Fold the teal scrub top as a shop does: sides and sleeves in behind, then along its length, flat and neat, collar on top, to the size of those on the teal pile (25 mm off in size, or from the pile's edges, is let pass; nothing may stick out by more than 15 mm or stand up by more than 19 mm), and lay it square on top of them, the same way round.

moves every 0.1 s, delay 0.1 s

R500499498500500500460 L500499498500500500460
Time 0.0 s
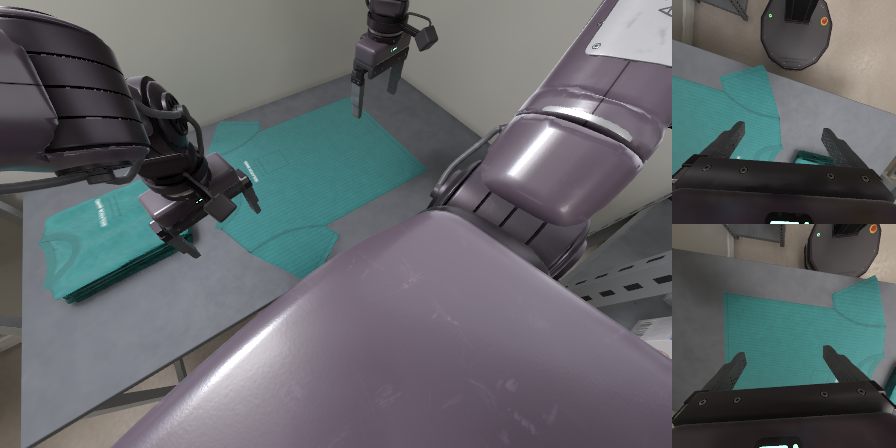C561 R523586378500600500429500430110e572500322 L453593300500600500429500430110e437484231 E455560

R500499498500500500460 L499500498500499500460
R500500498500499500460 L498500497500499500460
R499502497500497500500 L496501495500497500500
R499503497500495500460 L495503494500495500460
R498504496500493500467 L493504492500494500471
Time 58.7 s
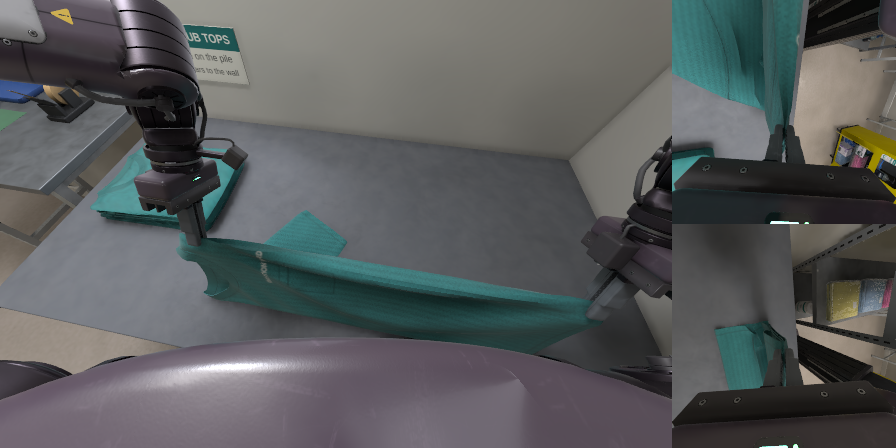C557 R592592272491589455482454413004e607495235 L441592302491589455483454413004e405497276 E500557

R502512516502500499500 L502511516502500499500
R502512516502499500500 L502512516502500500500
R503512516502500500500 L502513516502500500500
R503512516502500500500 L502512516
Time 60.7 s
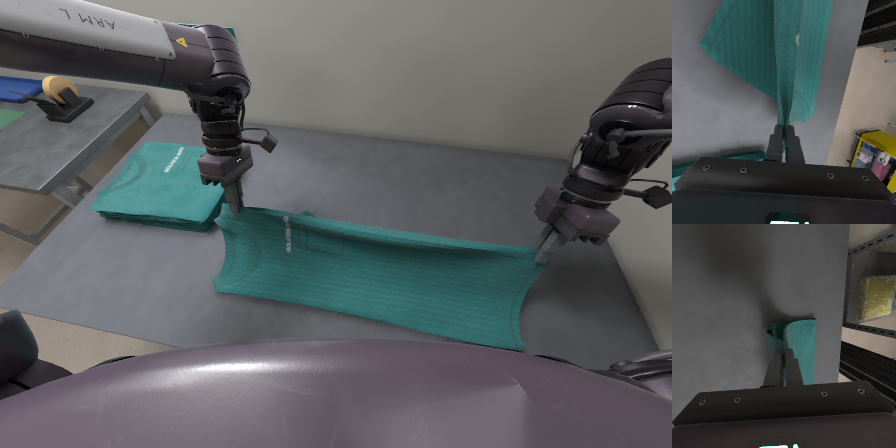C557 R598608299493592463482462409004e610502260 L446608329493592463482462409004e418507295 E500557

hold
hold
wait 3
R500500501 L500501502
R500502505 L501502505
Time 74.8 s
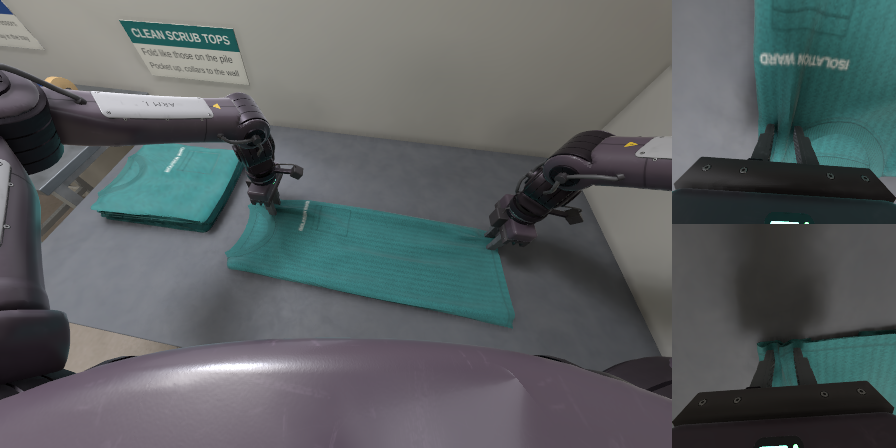C557 R602641326500600500480500402026e618523270 L456641355500600500481500402027e412536306 E500557

hold
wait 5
R499501499500500500495 L499504498499500500495
hold
hold
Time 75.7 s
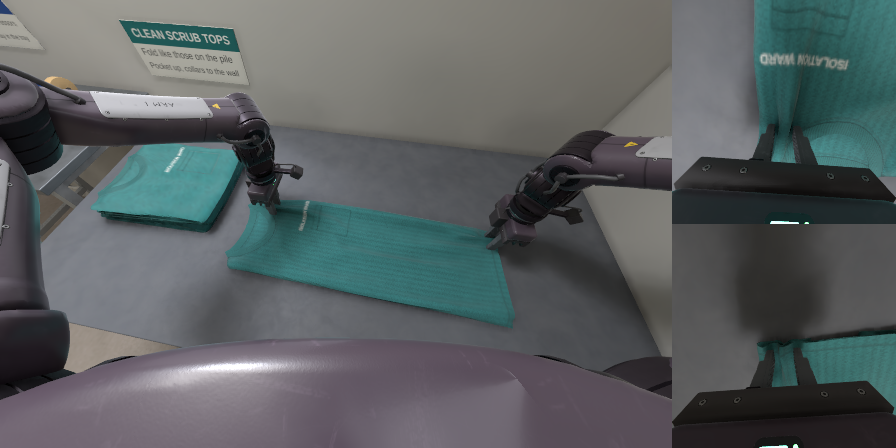C557 R602641326500600500480500402026e618523270 L457641355500600500481500402025e412536306 E500557

hold
L499504498500500500495
hold
L498504498500500500495
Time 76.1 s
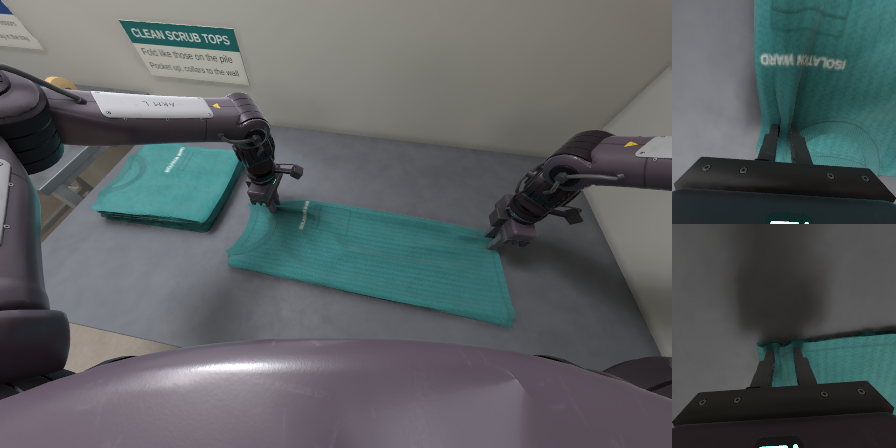C557 R601641326500600500480500402026e618523270 L457641355500600500481500402016e412536306 E500557

hold
R500501498500500500495 L499503499500500500496
hold
R500501499500500499495 L499503499500500500497
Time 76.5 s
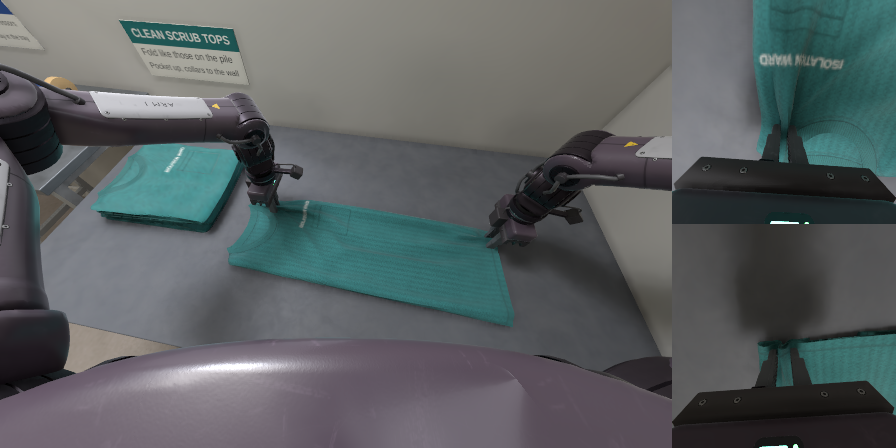C557 R601641326500600500480500402017e618523270 L457641355501600500481500402010e412536305 E500557

hold
R499501499500500500496
hold
R500501499500500500497
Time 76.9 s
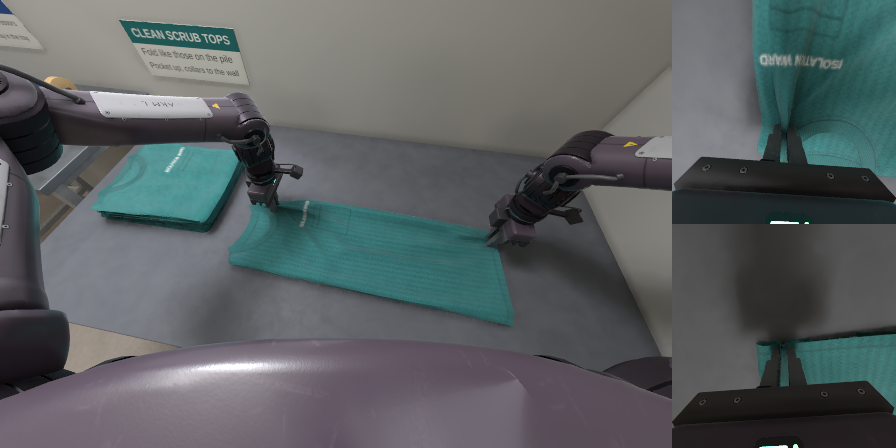C557 R602641326500600500480500402010e618523270 L457641355501600500481501402008e412536305 E500557

hold
R500501499500500500497
hold
hold
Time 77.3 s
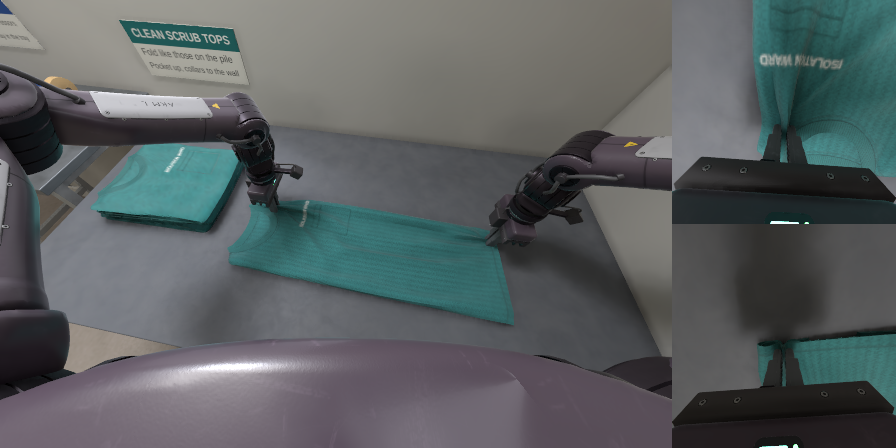C557 R602641326500600500481500402004e618523270 L457641355501600500481500402008e412536305 E500557

hold
hold
R500501499500500500505
hold
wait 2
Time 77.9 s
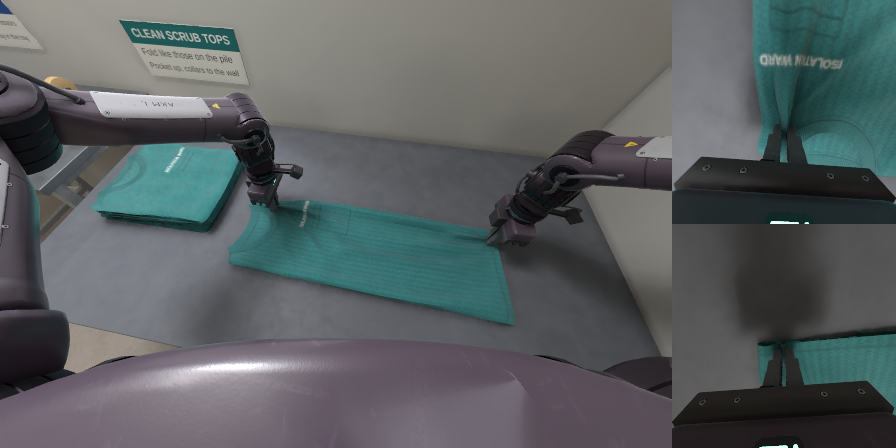C557 R602641326500600500481500402005e618523270 L457641355501600500481500402008e412536305 E500557

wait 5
R500499498 L498501498
R500497498 L498498498
R500492497 L498493498500500501497
R499487496 L498488497
R499483496 L499484497
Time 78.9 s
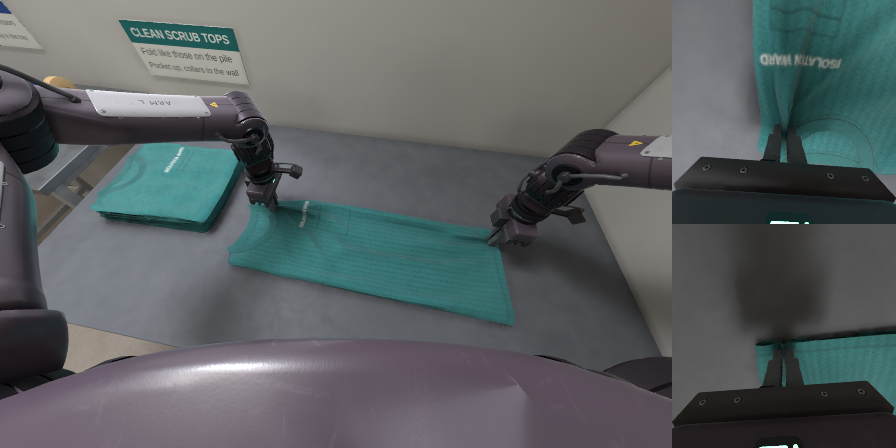C557 R602639325500600500481500402005e619523268 L456640354500600500481500402007e412535304 E500557

R499482495 L498483497
R499481495 L498481498499501500500
R499480495 L499481499
R499481495 L499481499
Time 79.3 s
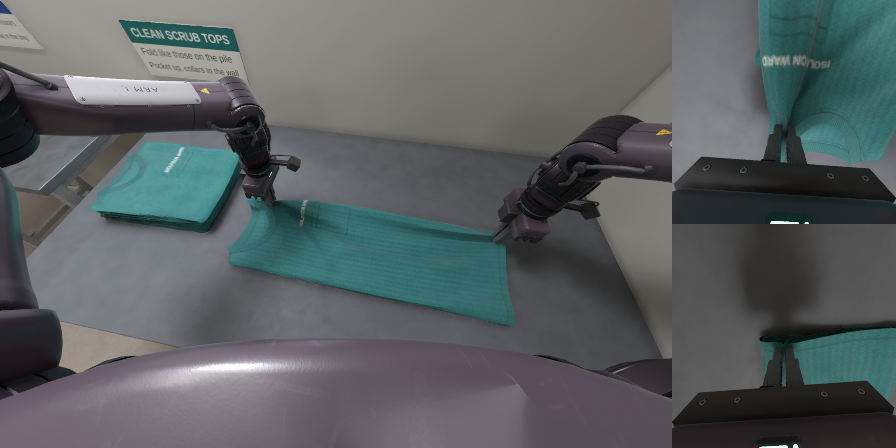C557 R601632324500600500481500402005e620520264 L456632354500600500480500402007e410531303 E500557

R499482494 L499482498
R499484494 L499483498
R499486495 L498486499
R499490497 L498490500
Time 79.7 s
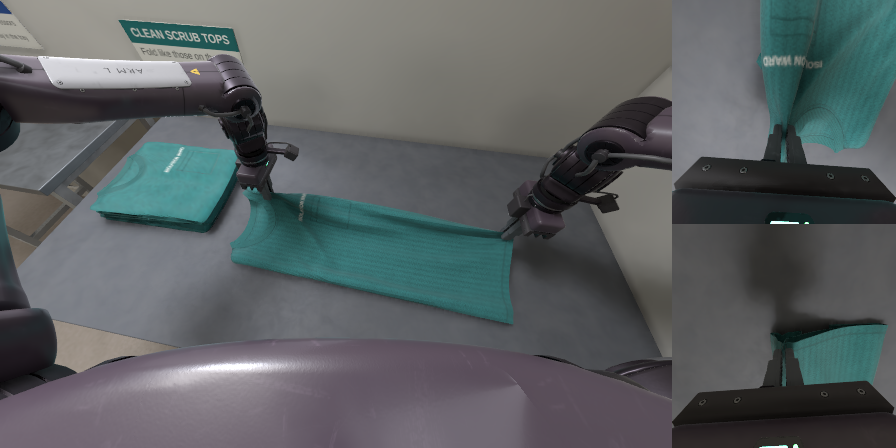C557 R601624322500600500481500402005e621518259 L456624353500600499480499402007e409528302 E500557

R499493498499500499500 L499494499
hold
L499499499
R500499498
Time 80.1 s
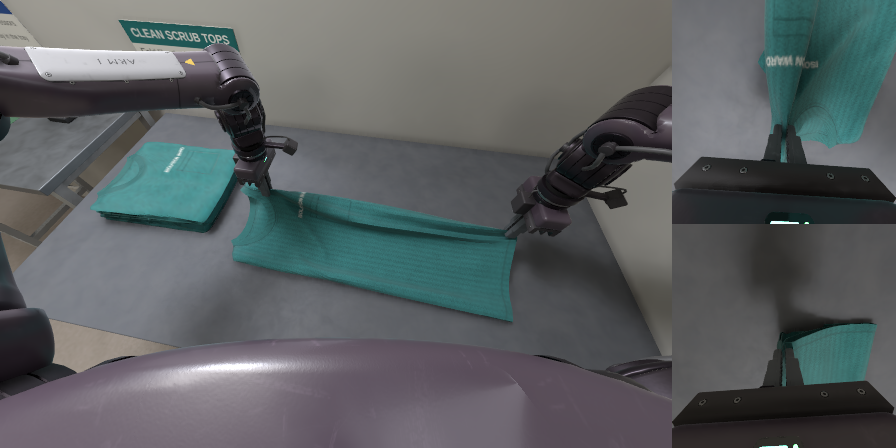C557 R601621321501600499481499402005e620517258 L456622353500600499480499402007e409526301 E500557

hold
hold
hold
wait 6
R499499500 L499500500
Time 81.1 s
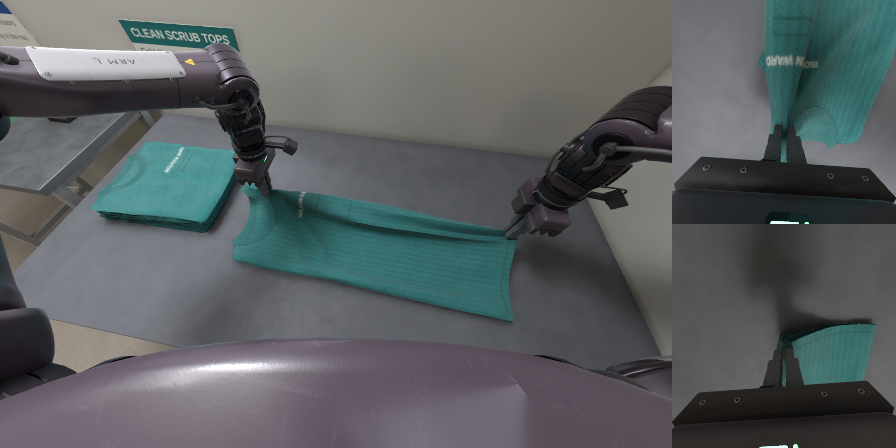C557 R601621321501600499481500402005e620517258 L456622353500600499480499402007e409526301 E500557

R500499501 L499499501
R500499503 L500499502
R500499504501500500500 L500499504501499500500
R500499504 L500500505
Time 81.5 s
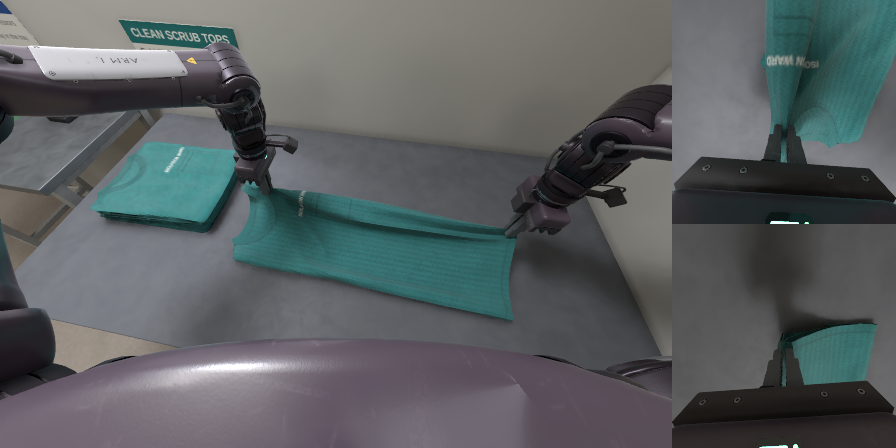C557 R601621322501600499481500402005e620517259 L456621354500600499480499402007e410526301 E500557

R500499505501500501500 L500500505
R501500506 L500501505
R501502505 L501503505
R500506504 L500506505
